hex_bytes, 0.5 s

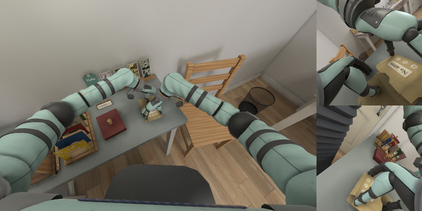R -25 555 309, 2 100 -2, -94 1 -35, 69, tips 12 0 106, 18 79 106, 4 83 105. L -26 566 399, 14 98 -17, -96 9 -25, 39, tips 11 -14 104, 18 -66 106, 4 -65 106. Base. Head 2 52. Camera 582, 0 84 55, 100 0 0

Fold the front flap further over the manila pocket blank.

7367FD8447F373E80237280B82A8047F67F77FF7F78008018008008008008008006D6811804806800800800800800800800800800800800
